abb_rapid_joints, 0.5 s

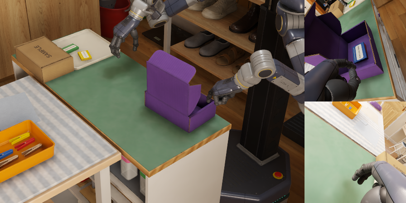R joints 41 56 -52 106 35 -100 32, 524 -206 944, -1 0 -100, 100 -2 -1, 64, tips 15 7 124, 24 86 125, 6 86 125, -10 40 66, -21 39 60. L joints 63 58 -50 97 83 -102 -39, 443 279 939, -2 3 -100, -47 88 3, 0, tips 33 -78 94, 29 -110 121, 5 -41 63, -10 -38 59, -22 -37 55. Torso joints 508. Base. Camera 1424 1235 1954, -47 -65 -59, -82 57 1
T_ROB_R: MoveAbsJ [41.0,56.3,-52.2,105.8,34.8,-100.0,31.7], vmax, fine, tool0;
T_ROB_R: g_MoveTo 63.7;
T_ROB_R: Set_thumb [15.0,7.4,124.4];
T_ROB_R: Set_index [23.6,86.0,125.3];
T_ROB_R: Set_middle [6.5,86.4,125.0];
T_ROB_R: Set_ring [-9.7,40.2,65.8];
T_ROB_R: Set_little [-21.4,39.1,59.9];
T_ROB_L: MoveAbsJ [62.9,58.2,-50.1,97.5,82.6,-102.2,-39.5], vmax, fine, tool0;
T_ROB_L: g_MoveTo 0.0;
T_ROB_L: Set_thumb [32.9,-77.7,94.5];
T_ROB_L: Set_index [28.8,-109.7,121.0];
T_ROB_L: Set_middle [5.3,-40.5,63.5];
T_ROB_L: Set_ring [-9.8,-37.7,58.8];
T_ROB_L: Set_little [-21.9,-37.5,54.9];
Set_torso [508.4];
Set_base [0.0,0.0,0.0];

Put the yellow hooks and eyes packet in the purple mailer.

T_ROB_R: MoveAbsJ [47.8,58.8,-47.2,91.7,35.7,-92.5,21.2], vmax, fine, tool0;
T_ROB_R: g_MoveTo 61.7;
T_ROB_R: Set_thumb [15.4,8.5,124.4];
T_ROB_R: Set_index [23.6,85.0,125.3];
T_ROB_R: Set_middle [6.5,85.3,125.0];
T_ROB_R: Set_ring [-9.7,40.1,65.4];
T_ROB_R: Set_little [-21.4,39.1,59.1];
T_ROB_L: Set_thumb [32.8,-77.7,94.5];
T_ROB_L: Set_index [28.9,-109.4,121.4];
T_ROB_L: Set_middle [5.3,-40.5,63.4];
T_ROB_L: Set_ring [-9.9,-38.0,59.1];
T_ROB_L: Set_little [-21.8,-37.5,55.0];
Set_base [-0.1,0.1,0.0];
